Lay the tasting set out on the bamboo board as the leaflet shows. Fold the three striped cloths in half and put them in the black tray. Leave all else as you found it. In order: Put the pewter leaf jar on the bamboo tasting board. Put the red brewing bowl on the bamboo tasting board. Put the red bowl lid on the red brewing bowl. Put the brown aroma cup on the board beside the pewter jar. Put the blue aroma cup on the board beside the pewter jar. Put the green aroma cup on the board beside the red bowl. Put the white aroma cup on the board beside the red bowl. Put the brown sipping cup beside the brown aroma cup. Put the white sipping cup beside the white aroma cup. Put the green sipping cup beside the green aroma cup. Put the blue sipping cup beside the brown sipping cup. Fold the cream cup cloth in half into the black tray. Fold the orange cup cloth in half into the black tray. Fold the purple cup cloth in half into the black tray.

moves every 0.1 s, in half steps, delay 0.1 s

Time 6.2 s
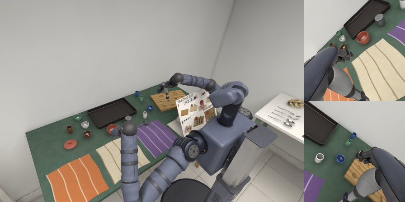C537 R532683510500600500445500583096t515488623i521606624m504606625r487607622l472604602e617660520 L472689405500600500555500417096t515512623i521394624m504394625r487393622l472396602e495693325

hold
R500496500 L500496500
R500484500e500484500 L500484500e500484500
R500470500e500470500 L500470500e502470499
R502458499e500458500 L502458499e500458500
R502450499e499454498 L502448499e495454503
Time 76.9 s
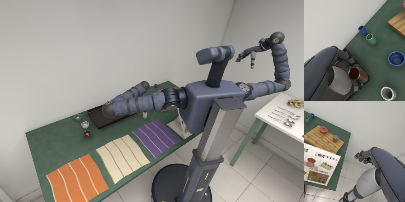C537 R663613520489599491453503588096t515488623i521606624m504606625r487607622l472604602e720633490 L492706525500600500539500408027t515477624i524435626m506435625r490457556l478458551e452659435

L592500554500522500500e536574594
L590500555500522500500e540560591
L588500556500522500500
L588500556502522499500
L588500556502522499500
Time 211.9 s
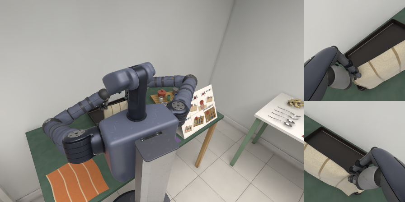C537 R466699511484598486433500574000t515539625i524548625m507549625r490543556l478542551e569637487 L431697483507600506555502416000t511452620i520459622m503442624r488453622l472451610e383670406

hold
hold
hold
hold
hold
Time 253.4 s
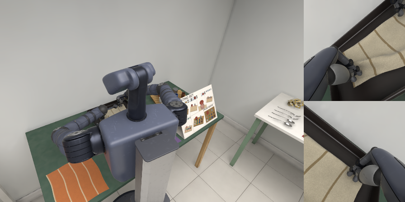C537 R446738544493600500432495573000t515562617i523546624m505540619r490542557l478542552e528656490 L418740499502600508554505416000t514445621i524454624m505462621r490457556l478458551e391683404

R500504500
R500510500m499493496
R498508504
R493504507i494484492
R492502510m499493496
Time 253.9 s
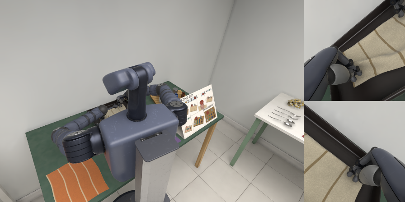C537 R445739544492600500432495573000t515562617i523546624m505540619r490543556l478542551e528657490 L418740499502600508554505416000t514445621i524454624m505462621r490457556l478458551e391683404

R492502510
R492502510
R494502509
R497492507
R500480500
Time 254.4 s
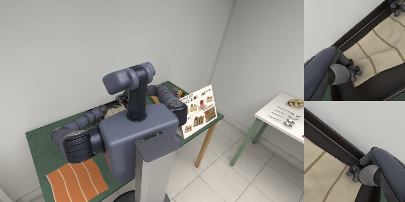C537 R444739547493600500432495573000t515562617i524547624m505540620r490543556l478542551e524658489 L418740499502600508554505416000t514445621i524454624m505462621r490457556l478458551e391683404

R513480484e527470511
R530490463
R538498453
R539500450
R539500450t499481507i500504500m501511505r500499503l501499503
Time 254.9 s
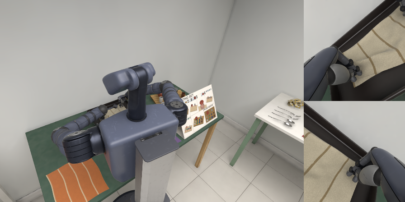C537 R450736539492600501432494573000t515562617i524547624m505540620r490543556l478542551e533652491 L418740499502600508554505416000t514445621i524454624m505462621r490457556l478458551e391684404

R539500450t499481508m500511505r500498506l501498505
R539502450t499490506i500500498m500507503
R537500454t498490506i501501499m499507503r500501498l500501498
R528504467t498485505i502503499m499508502r500500497l500500498
R514510481t497481506i502505500m499509503r500500501l500500501
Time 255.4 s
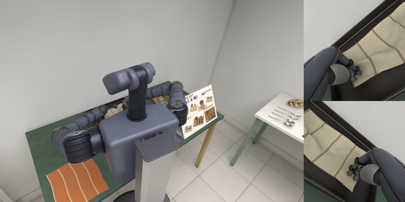C537 R460736526492600501432494573000t515561619i524546622m505544621r490542559l479541554e549652491 L418740499502600508554505416000t514445621i524454624m505462621r490457556l478458551e391684404

R504510492t498482506i502504500r500499504l500499504
Rt497487505i501502501m499506503l500500502
Rt497488505i502502501r500500501
Rt497488503r500500499l501500499
Rt497488503
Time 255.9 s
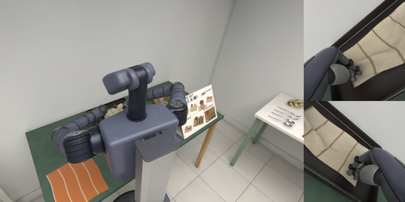C537 R462737524492600500432495573000t516557621i525548621m504546621r490541562l478540556e552653490 L418740499502600508554505416000t514445621i524454624m505462621r490457556l478458551e391684404

Rt496488503
R500502500
R504508495508500504500t496490505
R506512491516500509500
R506512494512500507500r500500499l500500499
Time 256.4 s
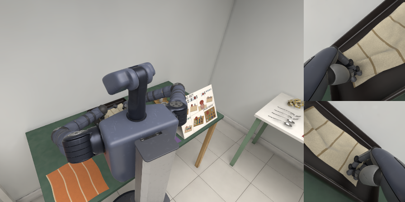C537 R462739523490599504432490573000t516556621i526548621m504547621r490541561l479540556e553655490 L418740499502600508554505416000t514445621i524454624m505462621r490457556l478458551e391684404

R502508499i501502501m500504502
R500506500
R499506498
R497504502t497497501i499496500m500500501r500500501l500500501
R494502506t499511494i497490497m500494497r499501500
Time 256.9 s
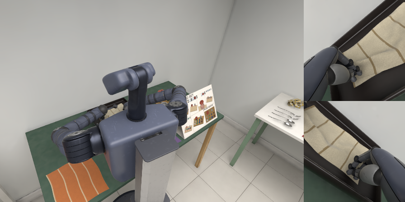C537 R462740523488599508432486572000t516556621i526548622m504547621r490541560l479540555e555659488 L418740499502600508554505416000t514445621i524454624m505462621r490457556l478458551e391684404

R494502509t502523484i494485494m499488493r499501498l500501499
R494504509500500500500t503524484i494486494m500489494l501501498
R494502509t504516488m499492496r500501497l501501498
R495504511t503514490i497485493l500501498
R495504511r500501498l500500498 L500504500
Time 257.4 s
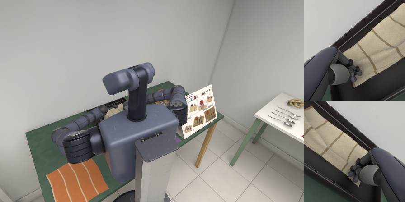C537 R461740525488599508432486572000t515565616i521546623m505539618r490542558l479541553e553658489 L418740499502600508554505416000t514445621i524454624m505462621r490457556l478458551e391684404

R494504509t503515490r500501498l500500498
Rt503515490m499494497
Ri495484492
Rt504515489
R500506500
hold
